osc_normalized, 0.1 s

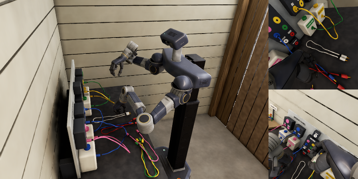R 425 -141 405, 17 22 -96, 95 22 22, 23, tips 15 27 124, 23 66 125, 7 66 125, -10 40 66, -21 40 59. L 409 -34 133, -29 -3 -96, -86 45 25, 23, tips 15 -28 124, 24 -66 125, 7 -66 125, -10 -40 66, -22 -39 60. Base. Camera 621 1103 1014, -22 -83 -51, -97 25 2

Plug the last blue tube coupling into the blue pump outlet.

[0.000, 0.000, 0.000, 0.000, 0.000, 0.000, 0.51, 0.000, 0.000, 0.000, 0.000, 0.000, 0.000, 0.000, 0.000, 0.000, 0.000, 0.000, 0.000, 0.000, 0.000, 0.000, -0.034, -0.001, -0.030, -0.010, -0.023, -0.113, 0.52, 0.000, 0.000, 0.000, 0.000, 0.000, 0.000, 0.000, 0.000, 0.000, 0.000, 0.000, 0.000, 0.000, 0.000, 0.000, 0.000, 0.000, 0.000]
